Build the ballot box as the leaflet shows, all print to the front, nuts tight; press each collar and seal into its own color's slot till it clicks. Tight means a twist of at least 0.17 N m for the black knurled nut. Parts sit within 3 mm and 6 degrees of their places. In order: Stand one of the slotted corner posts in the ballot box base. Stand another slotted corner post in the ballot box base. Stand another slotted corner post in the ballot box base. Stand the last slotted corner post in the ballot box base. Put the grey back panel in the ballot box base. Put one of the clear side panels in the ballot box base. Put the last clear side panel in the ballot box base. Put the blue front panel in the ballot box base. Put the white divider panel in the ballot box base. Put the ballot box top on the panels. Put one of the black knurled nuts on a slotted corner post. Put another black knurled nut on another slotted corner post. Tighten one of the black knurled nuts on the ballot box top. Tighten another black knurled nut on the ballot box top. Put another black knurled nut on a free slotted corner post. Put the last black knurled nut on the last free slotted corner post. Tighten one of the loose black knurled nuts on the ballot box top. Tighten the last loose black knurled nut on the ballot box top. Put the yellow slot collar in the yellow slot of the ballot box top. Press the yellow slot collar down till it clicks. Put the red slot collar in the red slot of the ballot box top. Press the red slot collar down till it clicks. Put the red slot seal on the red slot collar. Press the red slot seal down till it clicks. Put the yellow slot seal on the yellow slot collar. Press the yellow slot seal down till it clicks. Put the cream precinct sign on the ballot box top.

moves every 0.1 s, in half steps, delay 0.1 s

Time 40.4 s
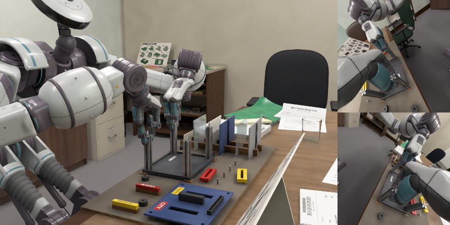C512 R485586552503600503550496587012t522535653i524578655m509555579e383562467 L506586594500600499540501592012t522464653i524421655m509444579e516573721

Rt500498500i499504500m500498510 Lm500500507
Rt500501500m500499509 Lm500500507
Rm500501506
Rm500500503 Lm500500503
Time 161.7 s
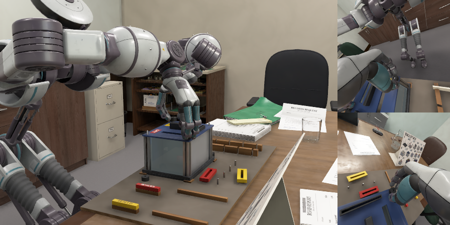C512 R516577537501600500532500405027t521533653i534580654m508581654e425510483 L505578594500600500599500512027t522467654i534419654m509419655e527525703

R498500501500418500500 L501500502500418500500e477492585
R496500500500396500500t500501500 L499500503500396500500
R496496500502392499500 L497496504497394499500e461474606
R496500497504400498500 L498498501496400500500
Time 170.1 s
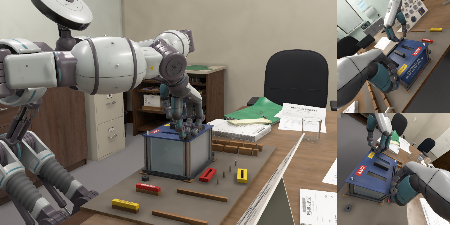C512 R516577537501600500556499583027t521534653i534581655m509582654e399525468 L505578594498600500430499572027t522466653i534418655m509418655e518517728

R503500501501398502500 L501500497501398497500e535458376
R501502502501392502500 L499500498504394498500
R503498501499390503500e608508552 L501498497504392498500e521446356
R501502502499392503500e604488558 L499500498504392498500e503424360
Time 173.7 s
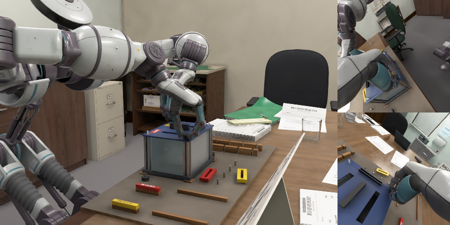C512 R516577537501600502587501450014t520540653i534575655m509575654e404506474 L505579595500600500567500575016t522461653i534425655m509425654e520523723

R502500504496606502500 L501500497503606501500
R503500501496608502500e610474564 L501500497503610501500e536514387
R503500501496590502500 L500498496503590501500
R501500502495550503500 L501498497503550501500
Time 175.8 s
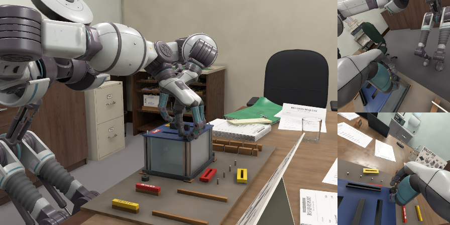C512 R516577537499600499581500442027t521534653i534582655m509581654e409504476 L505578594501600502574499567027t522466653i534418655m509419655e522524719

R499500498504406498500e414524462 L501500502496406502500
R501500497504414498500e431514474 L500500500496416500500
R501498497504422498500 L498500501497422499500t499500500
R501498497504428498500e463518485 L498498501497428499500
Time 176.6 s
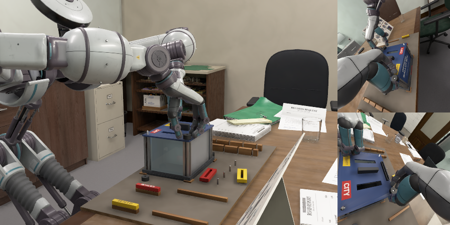C512 R516577537501600499589500546027t521534653i534582655m509581654e394514469 L505578594499600501474499596027t521466653i534418655m509419655e515516733

R502502499503428501500 L502502499499426498500
R502500499503424501500 L500498500499424498500e517476454
R500500500503418501500 L499498498501418497500
R502500499503410501500e570532519 L499498498501410497500e532464406
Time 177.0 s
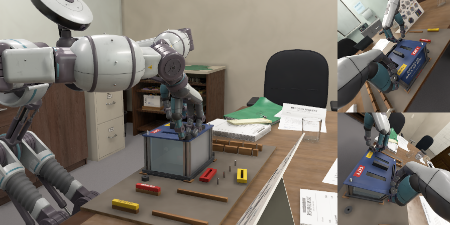C512 R516577537501600499554500584027t521534653i534582655m509581654e401523469 L505578594499600500428499570027t521466653i534418655m509419655e518514725

R503500501501404502500 L501502497502404499500e532458384
R504500500501398502500 L502502499502398499500
R503500501499392503500e603516547 L502500499504394498500e527468355
R501500502499390503500 L499500498504392498500e512444358
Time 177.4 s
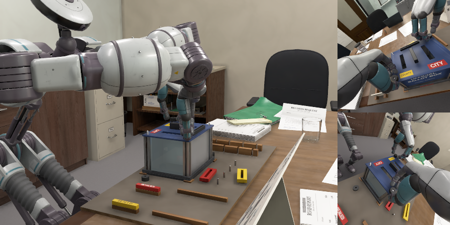C512 R516578536502600500487500599027t521534653i534582655m509581654e418528476 L505579594498600498400498507027t521466653i534418655m509419655e524508702

R502498504499404503500 L499498498505404497500e501440375
R501498502499442503500 L500496500505440497500
hold
R498498501496496502500
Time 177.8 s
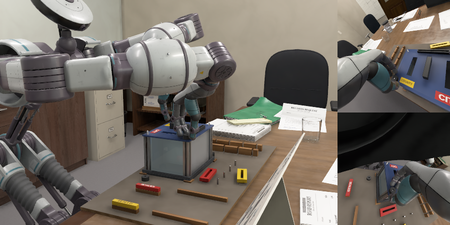C512 R516577536501600501445500584027t521534653i534582655m509581654e429528482 L505579594499600499407499463027t521466653i534418655m509419655e524500687

hold
hold
hold
R502502499500502500500t500503500i500497500m500498500 L499502498t500497500i500503500m500503500
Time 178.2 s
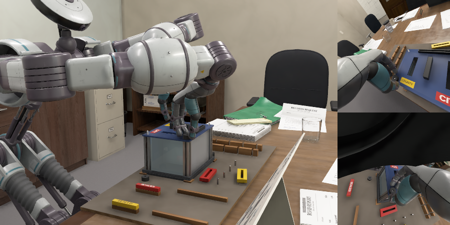C512 R516577537501600500445500583027t521534653i534582655m509581654e430528483 L505578594499600500407499463027t521466653i534418655m509419655e524500686

Rt500506500i500493500m500495500 L497502499500502500500t500493500i500507500m500506500
R500500500500504500500t500509500i500490500m500492500 L498502501500504500500t500490500i500506500m500509500
R500500500500504500500t500504500i500494500m500496500 L500500500500504500500t500495500i500506500m500505500
R500500500500504500500t500499499i500498499 L500500500500504500500t500498499i500501499m500501499
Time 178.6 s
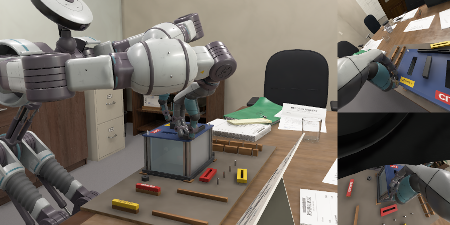C512 R516577537501600500447501585017t521539654i534575655m509576655e430528482 L505579594499600500406500465017t521461654i534424655m509424655e524500686

R500500500500510500500t501504498i499498498 L500502500500510500500t500495498i499502499m500502498
R500500500500544500500t501508498i499496499m500498499e462498477 L500502500500544500500t501491497i499503499m500504498e496500546
R500500500500582500500t501511498i499495499m500497499 L500500500500582500500t501489497i499504499m500505498
R498498501500604500500t501509499e404490449 L499498503498604501500e483518629
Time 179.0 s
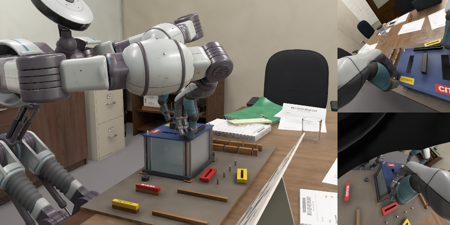C512 R516578536500600499464501593016t521540653i534575655m509576654e427528481 L505579594499600501401499484016t521461653i534426654m509424654e524500689

R498500501502608499500t502509498i499494498m499496498 L501500502498608501500
R498500501503604496500e397478459 L501498502497606499500e472542638
R498500501503600496500 L501500502496602500500
R498498501503592496500m500498499e421464476 L501498502496592502500e466528608
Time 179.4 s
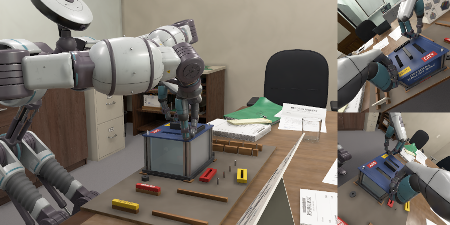C512 R516577536499600499544501590014t520540653i534574655m508575654e404524470 L505579594500600502422499562015t521460653i534425654m509424654e519508720

R499500503503584496500 L503498501496582502500e468514580
R498500501501576497500 L502498499496576502500
R499500503501574497500 L502498499496574502500
R501500502499572498500 L502500499497572504500e490516525
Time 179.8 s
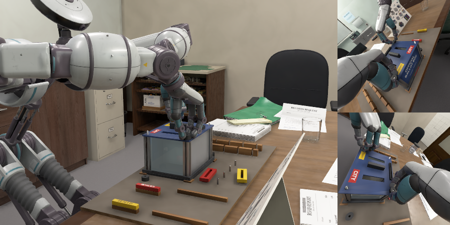C512 R516577537499600500585500553014t520540653i534574655m509575654e395516468 L505579594501600501466499594015t522460653i534425654m509424654e514511732

R499500503499570498500 L502500499499570503500
R499500503499570498500 L502498499499570503500e506530499
R501500502499572498500e515484508 L502500499499570503500
R501500502497572499500 L502498499499572503500
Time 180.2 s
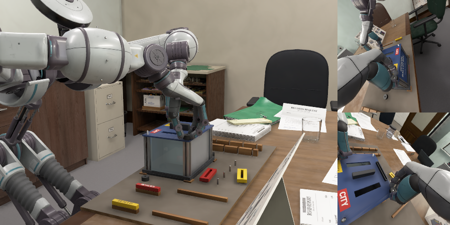C512 R516577537500600501600500506014t520540653i534574655m509575654e394510470 L505579595500600500515500599015t522460653i534425654m509424654e515516733

R501500502497576499500 L501498497501576502500
R501500502497582499500e557470525 L501498497501582502500t499491497
R501500502498590501500 L501500497501590502500
R501500502498600501500e592462546 L501500497501598502500e537522413
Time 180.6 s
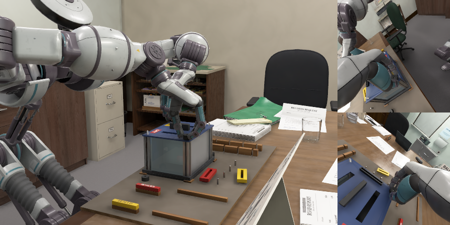C512 R516577537500600502588501452014t520540653i534575655m509575654e404506474 L505579594500600499565500576015t522460653i534425654m509424654e520523724

R503500501496606502500 L501500497503606501500
R503500501496608502500e610470564 L499498498503608501500e536510387
R501500502496592502500 L499498498503594501500
R501498502495554503500 L499498498503554501500
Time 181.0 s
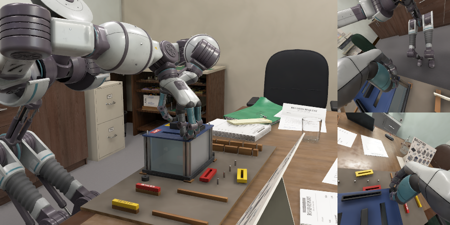C512 R516578537502600502535502406014t520540653i534574655m509575653e423501484 L505579594499600498599501515015t522460653i534425654m509424654e527527705

R500498500495520503500t504509498 L498498496504520498500
hold
R500500500
Rt503508498 Lt499492498
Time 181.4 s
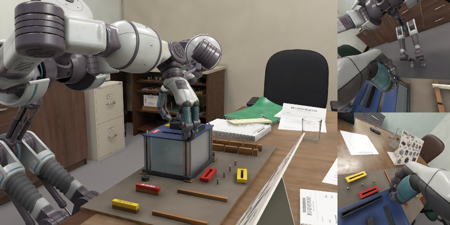C512 R516578537501600500527500404014t521540653i534574655m509575654e426501486 L505579594500600499600500506015t522460653i534425654m509424654e528527701

Rt501503500i500498500m500499500 Lt500497499i500501499m500502499
R500498500500498500500t500499500i500501500m500501500 L499498498500496500500t500501500i500499500m500499500
R500500500500496500500
R500500500500496500500t500499500i500501500m500501500 L500498500500496500500i500499500m500499500
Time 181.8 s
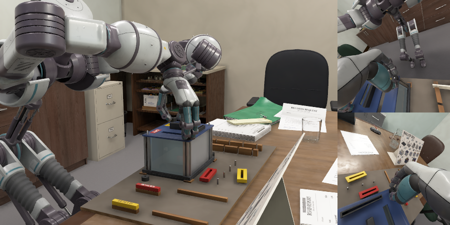C512 R516578537501600500528500404017t520538653i534576655m509576654e426501486 L505579594500600499600500508018t522462653i534424654m509423655e528527702

R499500498500496500500i500501500m500501500 Lt500501500i500499500m500499500
Rt500498500i500502500m500503500 L498500501500496500500t500502500i500497500m500497500
R500500500500496500500t500495499i500507499m500506500 L498500501500496500500t499504500i500496500m500496500
R500500500500494500500t501495499i500505499m500505500 L500500500500494500500i500497500m500497500e498492505
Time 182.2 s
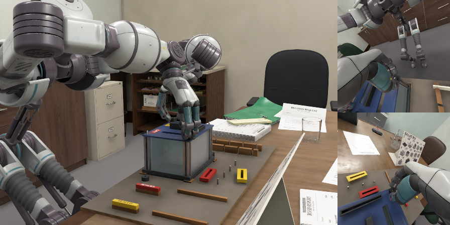C512 R516578537501600500530500405022t520536653i534578655m509579654e425501486 L505579594500600499599500510023t522464653i534421654m509420654e527527703

R500500500500464500500t501497500i500504500m500502501e468500480 L500500500500464500500t500501500i500498500m500498500e492492538
R500500500502426499500t501500501m500500501 L500500500500424500500i500499500e480488572
R497498499502400499500 L500500504500398500500i500499500
R496496500502392499500t500501500e394528443 L499498503498392501500e460482604
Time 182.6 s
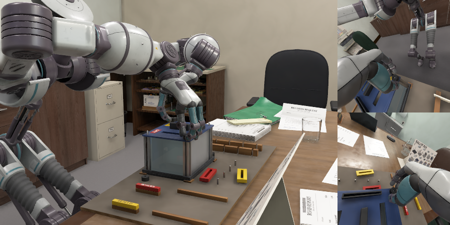C512 R516578537500600500560500420028t521534653i534582655m509581655e419502482 L505579594500600501591500542026t522465653i534419654m509419655e526525709

R496498497502396499500 L498498501498398501500
R499500498504406498500e414522462 L500498500496406502500t499501500e463470578
R501500497504414498500e431512474 L501500502496414500500
R501498497504422498500 L499500503497422499500
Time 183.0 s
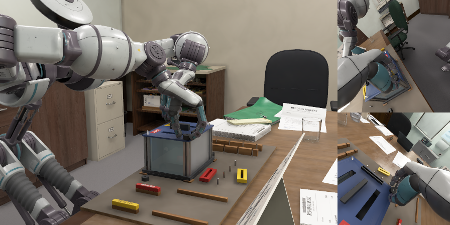C512 R516578537499600499599501484027t521534653i534582655m509581655e398507472 L505579594500600501536499593027t521466653i534419654m509418655e517518729

R501498497504426498500 L496500502497428499500
R501500497504430498500e476526487 L499500498497430499500
R501500497504430498500 L500500500497430499500e492494511
R502500499504430498500e500542491 L500500500499430498500e505522502
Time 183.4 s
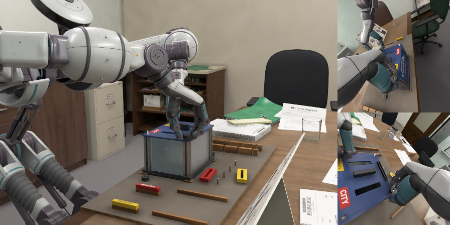C512 R516577537500600499596500528027t521534653i534582655m509581655e394510470 L505579594499600501493499600027t521466653i534419654m509418655e514515733

R502500499503430501500 L500500500499428498500e516540488
R502502499503426501500 L502502499499426498500
R502500499503424501500 L502500499499424498500
R502500499503420501500 L499500498501420497500
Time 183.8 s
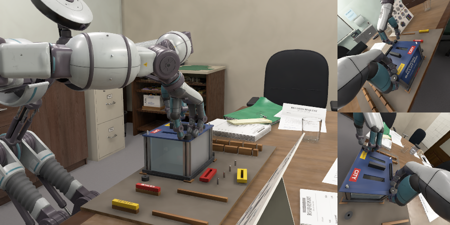C512 R516577537501600499566500575027t521534653i534582655m509581655e398520469 L505579594499600500440499580027t521466653i534419654m509418655e517519729

R502500499501412502500e569536517 L497500499502412499500e533468408
R503502501501404502500 L499502498502404499500
R503502501501396502500e596522537 L501500497502398499500e533464368
R503500501501394502500 L501500497504394498500e529468354
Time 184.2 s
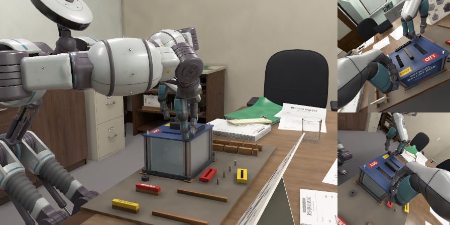C512 R516578536502600500507500600027t521534653i534582655m509581655e412527473 L505579594498600499404498528027t521466653i534419654m509418655e524513709

R503498501499392503500 L501500497504392498500e510426357
R501498502499400503500 L499500498505400497500e495406371
R499498503497436504500 L500496500504436496500
L498496501
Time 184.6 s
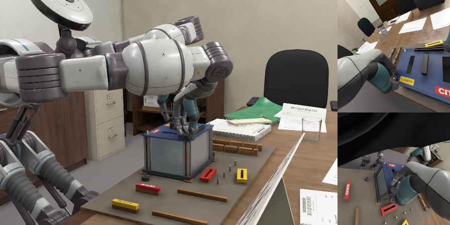C512 R516578536502600501446500584027t521534653i534582655m509581655e429528482 L505579594499600499406499465027t521466653i534419654m509418655e524500687

hold
hold
Rm500499500
R502502499t500503500i500496500m500496500 Lt500496500i500503500m500504500
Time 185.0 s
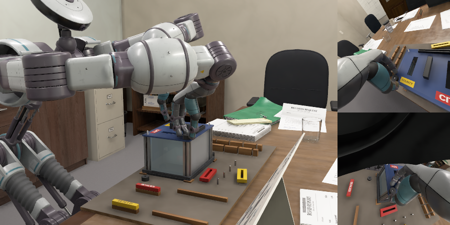C512 R516577537501600500445501584027t521534653i534582655m509581655e430528483 L505579594500600500407500464027t521466653i534419654m509418655e524500686

R500502500500502500500t500507500i500492500m500495500 L500500500500502500500t500493500i500507500m500507500
R500500500500504500500t500510500i500490500m500495500 L500500500t500490500i500510500m500510500
Rt500501500i499494500m500494500 L500500500500504500500t500496500i500505500m500505500
R500500500500504500500t500501499i499499499m500499499 Lt500499500i499501500m500501500
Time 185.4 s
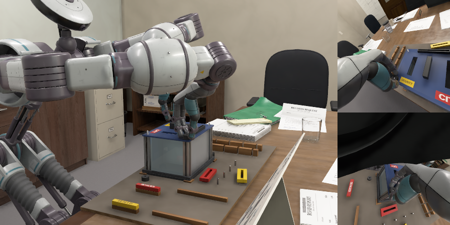C512 R516577536501600500447501585017t521538654i534575655m509576655e430528482 L505579594500600500406500465015t521461654i534426655m509425655e524500686

R500500500500510500500t501505498i499498499m500498498 L500502500500510500500t501496498i499501499m500502498e498494510
R500500500500544500500t501510498i499497499m500497498 L500502500500544500500t501492498i499503499m500504498e495500545
R500500500500582500500t501511497i499495498m500495498 L500500500500582500500t501490497i499504498m499505497e492512593
R498500501502604499500 L499500503500604500500m500505498e487526627
